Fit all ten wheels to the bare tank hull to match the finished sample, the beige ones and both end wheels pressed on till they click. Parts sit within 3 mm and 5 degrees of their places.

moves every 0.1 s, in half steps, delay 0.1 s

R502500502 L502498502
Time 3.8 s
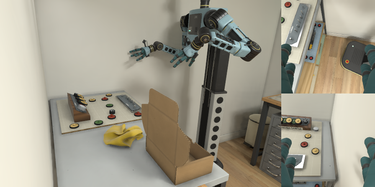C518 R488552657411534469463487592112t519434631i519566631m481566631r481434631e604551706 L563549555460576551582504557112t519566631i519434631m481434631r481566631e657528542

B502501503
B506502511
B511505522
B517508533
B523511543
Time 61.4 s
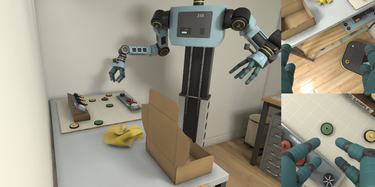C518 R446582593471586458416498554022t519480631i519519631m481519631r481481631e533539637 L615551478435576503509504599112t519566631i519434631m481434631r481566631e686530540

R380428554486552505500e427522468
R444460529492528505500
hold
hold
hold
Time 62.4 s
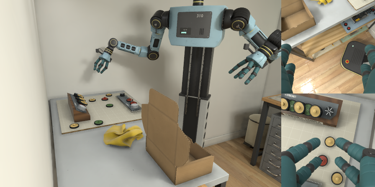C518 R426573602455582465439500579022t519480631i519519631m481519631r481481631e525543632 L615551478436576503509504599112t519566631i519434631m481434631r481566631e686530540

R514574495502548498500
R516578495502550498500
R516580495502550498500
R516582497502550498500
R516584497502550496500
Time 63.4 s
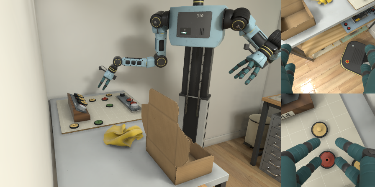C518 R431605602447585500501500600022t519480631i519519631m481519631r481481631e536553606 L615551477436576503509504600112t519566631i519434631m481434631r481566631e686530540

R506544499
R504524502500506500500
R500508502
hold
hold
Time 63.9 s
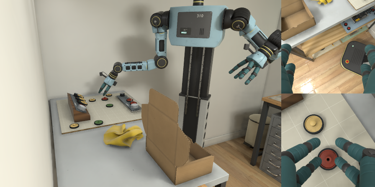C518 R432612602447585505510500600022t519480631i519519631m481519631r481481631e536554603 L615551477435576503509504600112t519566631i519434631m481434631r481566631e686530540

hold
hold
R500500502
R500500504
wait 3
R500514500
R500530500
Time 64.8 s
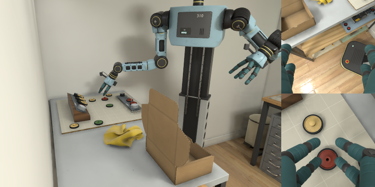C518 R432612602447585505510500600022t519480631i519519631m481519631r481481631e536554603 L615551477435576503509504599112t519566631i519434631m481434631r481566631e686530540

R500538500e492500503
R500534500
R500522500
hold
hold
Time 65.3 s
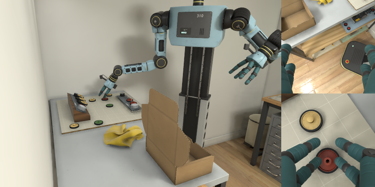C518 R432618602447585505510500600022t519480631i519519631m481519631r481481631e535554603 L615551477435576503509504599112t519566631i519434631m481434631r481566631e686530540

Rt500506500i500495500m500495500r500505500
hold
Rt500506500i500495500r500505500
Rt500506500i500495500m500495500r500505500
Rt500506500i500495500m500495500r500505500
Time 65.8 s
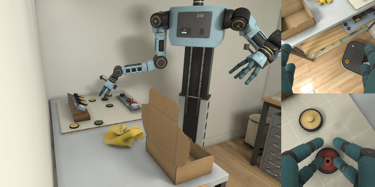C518 R432619602447585505510500600011t519487631i519514631m481515631r481486631e535554603 L615551477435576503509504600112t519566631i519434631m481434631r481566631e686530540

Rt500506500i500495500m500498500r500501500
Rt500506500i500495500m500501500r500499500
Ri500495500
Rt500501499m500498499r500502499
R498500500t500504497i500494497m500492497r500508497e493494539
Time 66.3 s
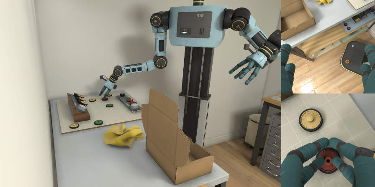C518 R432619602447585505510500600000t519494632i519508632m481514631r481486632e535554603 L615551477435576503509504599112t519566631i519434631m481434631r481566631e686530540

Rt500504498i500495497e484486576
R498500502t500503499i500496498m500494498r500506498e473474607
Re463466613
R502498504i500496498e459460606
R506488501e470466579
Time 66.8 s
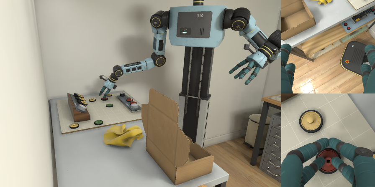C518 R431618602447585506510499600000t519495631i519508631m481513631r481487631e530549620 L615551477435576503509504599112t519566631i519434631m481434631r481566631e686530540

R514472501500502498500e494476551
R542460498500506498500e532486527
R572452498500512500500e569490512
R602450497500518500500e600488502
R620448498500522500500i500497498e616484492
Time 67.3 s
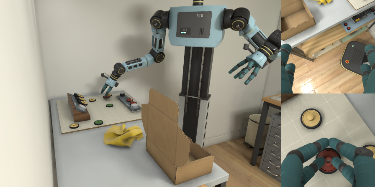C518 R439612602448585508514499599000t519495631i519508631m481513631r481487631e537546627 L615551478436576503509504599112t519566631i519434631m481434631r481566631e686530540

R630452497500526500500e620472494
R632458497500526500500t500502499e616464494
R624466498500524500500e597454506
R608478499500522500500e574454518
R576498500500516500500e542464521
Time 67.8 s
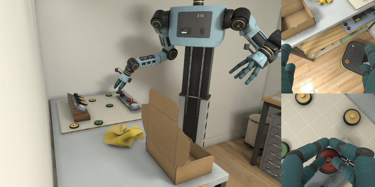C518 R464603601449585516530500596000t519495631i519508630m481513631r481487631e559538627 L616551477435576503509504599112t519566631i519434631m481434631r481566631e686530540

R544514498e515480517
R518516500
R506512499
hold
hold
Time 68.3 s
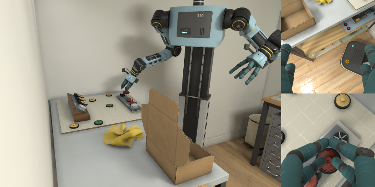C518 R472605601450585519535500594000t519495631i519508630m481513631r481487631e561536630 L615551478435576503509504599112t519566631i519434631m481434631r481566631e686530540

hold
R500502500
R498506500
R498514500
R498520500
R500528500
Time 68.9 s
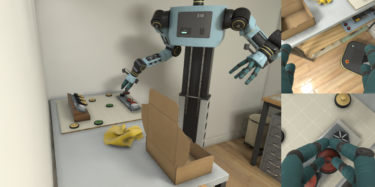C518 R472606600450585519535500594000t519495631i519508630m481513631r481487631e561536629 L615551478435576503509504599112t519566631i519434631m481434631r481566631e686530540

R500532500
R500536500
R498536500e490510495
R498528500
hold
